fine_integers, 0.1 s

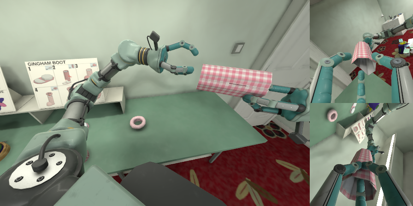R 472 -83 434, -5 99 -9, -20 8 98, 0, tips 0 -6 145, 3 3 145, -9 2 146. L 463 114 505, 16 -99 -5, -99 -16 -5, 56, tips 0 37 147, 31 -18 147, -31 -18 147. Base. Head 30 40. Camera 100 43 631, 66 38 -65, 50 -87 0
47168,-8338,43421,-2799,22337,20515,0,0,-590,14506,349,348,14485,-935,212,14620,46283,11364,50508,13474,-12015,13352,5638,0,3715,14726,3080,-1795,14696,-3080,-1819,14717,0,0,0,5221,6987

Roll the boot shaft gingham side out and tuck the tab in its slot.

47816,-11755,41358,-5841,22227,17352,2179,0,1258,13313,-1929,-1122,12485,1850,-1044,12511,44298,16245,47197,16283,-11896,10756,9861,0,5827,14674,5001,-2925,14687,-5002,-2953,14708,7,-5,-4,5198,7006
